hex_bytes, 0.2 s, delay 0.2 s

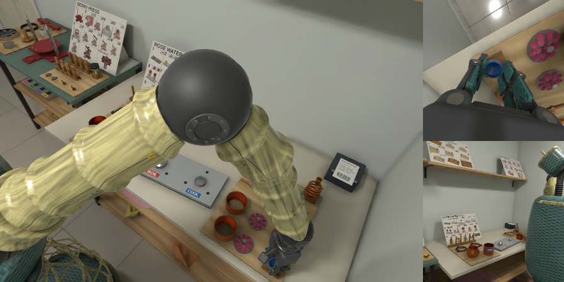R 239 854 305, 0 100 0, -20 0 98, 33. Base. Camera 913, 4 72 69, 100 -5 0

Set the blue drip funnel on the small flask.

7F980D740800800800CB8800800800
